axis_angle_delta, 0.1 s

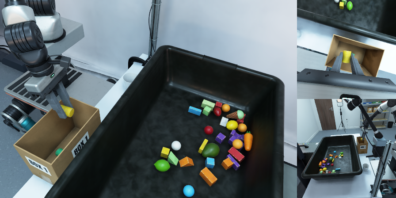R 386 -322 782, 21 3 -98, 15 -99 0, 30. Camera 825 -665 1376, -26 64 -72, 90 43 6

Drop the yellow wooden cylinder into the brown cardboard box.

position: 0.0 0.0 0.0; gripper: 2.0
